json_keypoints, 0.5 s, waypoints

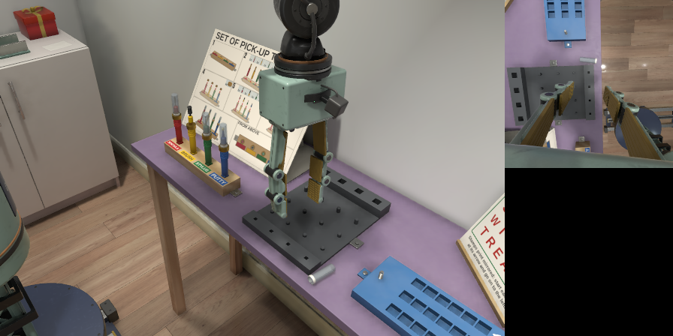R 528 -590 144, -5 -10 -99, -98 17 3, 71. Camera 74 -961 637, 54 59 -59, 74 -67 1
{"arm": {"points": [533.7, -577.5, 262.8, 573.1, -598.1, 142.3, 483.1, -582.1, 144.9]}}

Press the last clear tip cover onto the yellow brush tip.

{"arm": {"points": [522.5, -663.6, 202.5, 567.5, -671.2, 82.5, 476.9, -658.7, 82.6]}}
